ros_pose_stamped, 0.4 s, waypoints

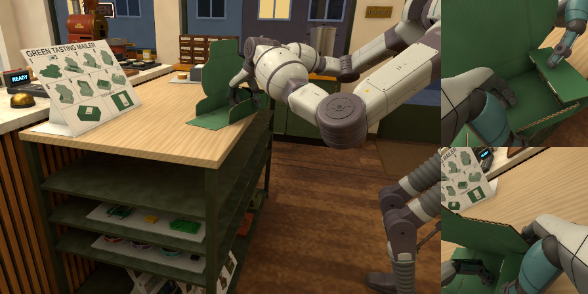R 784 -95 934, -12 84 -52, 93 -9 -36, 68, tips 22 15 154, 30 103 155, 6 104 155. L 730 37 891, -24 -18 -95, -94 29 18, 61, tips 21 -16 153, 30 -98 154, 6 -98 152. Base. Camera 469 1294 1240, 26 -88 -39, -96 -29 1
right_pose: {position: {x: 0.7844, y: -0.0946, z: 0.9341}, orientation: {x: -0.700, y: -0.520, z: -0.232, w: 0.431}}
right_gripper: {position: 0.0685}
right_thumb: {thumb_x: 0.0217, thumb_y: 0.0147, thumb_z: 0.1536}
right_index: {index_x: 0.0295, index_y: 0.1028, index_z: 0.1547}
right_middle: {middle_x: 0.0059, middle_y: 0.1043, middle_z: 0.1547}
left_pose: {position: {x: 0.7297, y: 0.0367, z: 0.8911}, orientation: {x: 0.596, y: -0.789, z: -0.002, w: 0.152}}
left_gripper: {position: 0.0612}
left_thumb: {thumb_x: 0.0210, thumb_y: -0.0163, thumb_z: 0.1533}
left_index: {index_x: 0.0300, index_y: -0.0979, index_z: 0.1542}
left_middle: {middle_x: 0.0063, middle_y: -0.0980, middle_z: 0.1521}
base: {forward: 0.0000, left: 0.0000, turn_left: 0.000}

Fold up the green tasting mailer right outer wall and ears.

right_pose: {position: {x: 0.7827, y: -0.0935, z: 0.9300}, orientation: {x: -0.698, y: -0.532, z: -0.260, w: 0.402}}
right_gripper: {position: 0.0883}
right_thumb: {thumb_x: 0.0208, thumb_y: 0.0019, thumb_z: 0.1527}
right_index: {index_x: 0.0295, index_y: 0.1098, index_z: 0.1547}
right_middle: {middle_x: 0.0059, middle_y: 0.1113, middle_z: 0.1547}
left_pose: {position: {x: 0.7278, y: 0.0376, z: 0.8831}, orientation: {x: 0.597, y: -0.786, z: -0.011, w: 0.161}}
left_gripper: {position: 0.0594}
left_thumb: {thumb_x: 0.0210, thumb_y: -0.0192, thumb_z: 0.1531}
left_index: {index_x: 0.0299, index_y: -0.0978, index_z: 0.1542}
left_middle: {middle_x: 0.0057, middle_y: -0.0998, middle_z: 0.1541}
base: {forward: -0.0001, left: 0.0001, turn_left: 0.000}
